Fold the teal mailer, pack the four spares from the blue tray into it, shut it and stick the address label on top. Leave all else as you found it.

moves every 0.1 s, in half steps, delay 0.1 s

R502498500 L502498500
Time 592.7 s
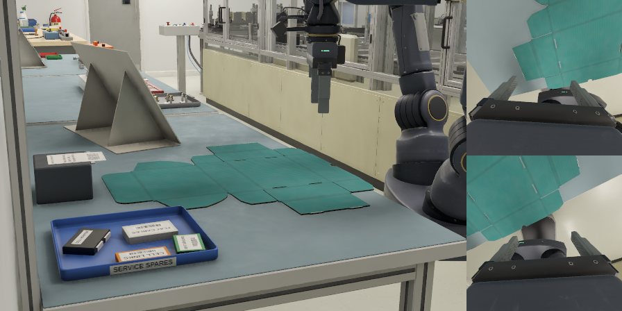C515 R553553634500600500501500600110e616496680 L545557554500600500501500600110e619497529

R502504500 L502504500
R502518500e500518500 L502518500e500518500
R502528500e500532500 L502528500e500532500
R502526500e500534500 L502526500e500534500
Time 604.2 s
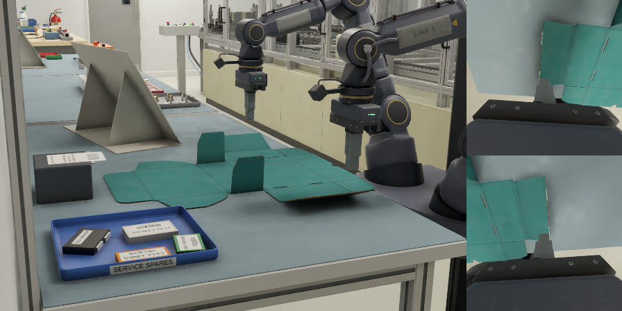C515 R520585661500600500465500594000e588504694 L565585542499600500466500594000e640504548

R587528477 L550528573
R558554480 L530554552
R527578486 L513578529
R509570492 L502570513
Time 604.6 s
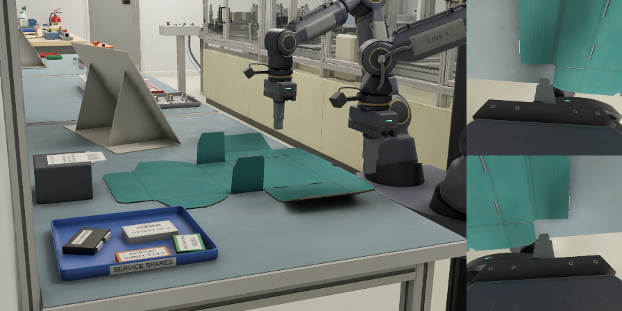C515 R533595658500600500465500594000e592503696 L572595553500600500466500594000e641503549

R504542498500500500500 L501542503
R502518501 L503518502
hold
R502502501
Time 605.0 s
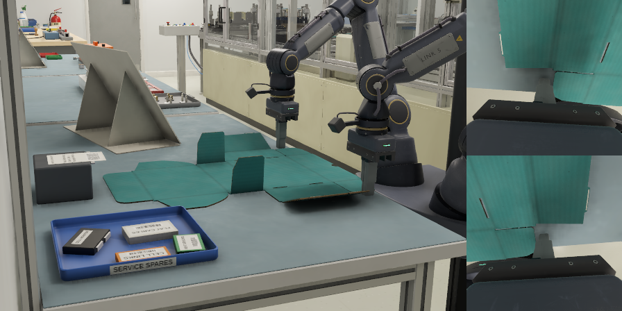C515 R534603657500600500466500594000e589504695 L571603554499600500466500594000e638504548

hold
R503502499
R507500488 L500502512
R510500478 L496500523
R510500483 L496500523
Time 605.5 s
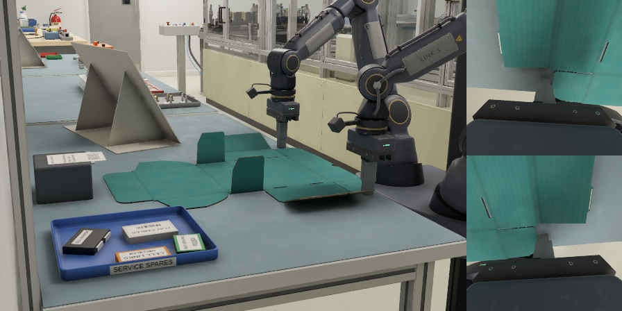C515 R535603654500600500465500594000e589504694 L571603556500600500466500594000e638504548

R505498491 L497498512
R505490491 L498490511
R505480491 L498480511
R506470490 L497470512
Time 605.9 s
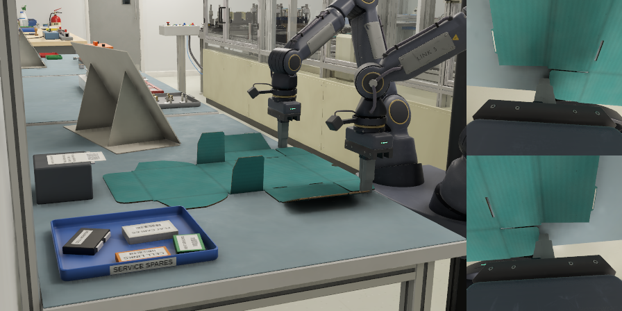C515 R535601654500600501466499594000e589504694 L571601556500600499465502594000e638504549

R506464485 L495464516
R509460480 L492460521
R511458474 L491458527
R513460466 L487458534
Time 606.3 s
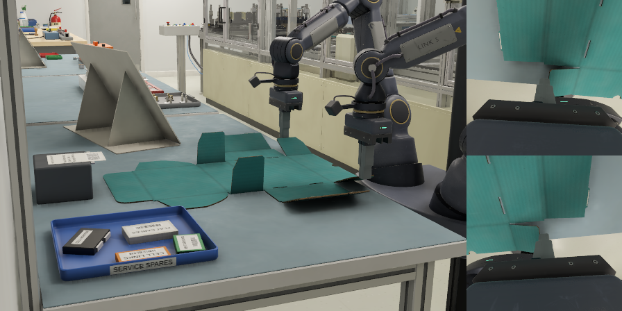C515 R536592651500600501466499594000e592503696 L570593559500600498465502594000e641503549

R516464461 L486464540
R517470454496498500500 L483472546506500501500
R518478453492498498500 L481478549508500502500
R517488450485500494500 L480488551513500505500
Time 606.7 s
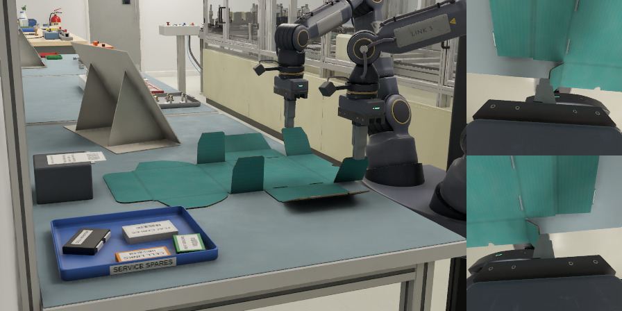C515 R539585643500600499465501594000e593503695 L567585567500600501465499594000e639503550

R518498448479500492500 L480498551520500509500
R518506448475500492500 L483506550524500510500
R521508452475500492500 L484508551524500510500
R521520456481500493500 L485518547518500508500
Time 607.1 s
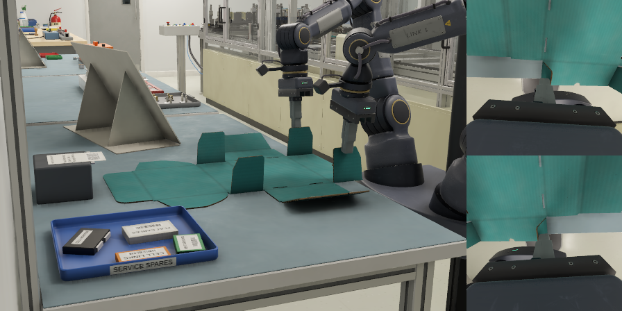C515 R543586632506598483466518592000e592503695 L563586578494598517466482592000e638503550

R518530457489500496500 L488530541513500505500
R515536467492500498500 L490538533508500502500
R511540477494500499500 L492542525505500503500
R508540486 L495540516
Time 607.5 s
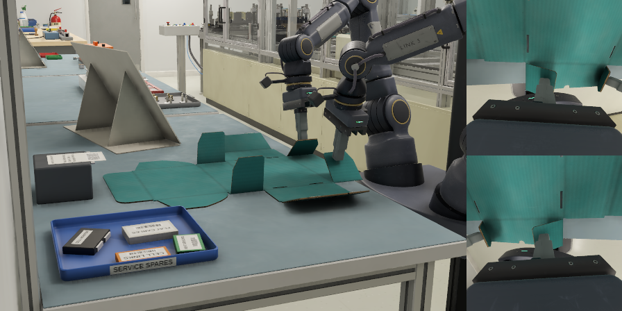C515 R546595624509597476467526591000e587503692 L560595587491597524466474591000e632504550

R505538491 L499536509
R502530497 L500530504
R503522499 L501522503
R503512499 L502512501
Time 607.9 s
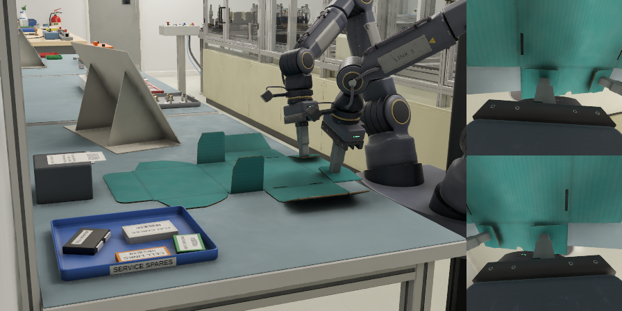C515 R546600623508597475467526591000e584504690 L559600587490597524466474591000e628504550

hold
hold
R499482513510500503500 L508484486491502495500
R497462526518500506500 L513462473483502493500
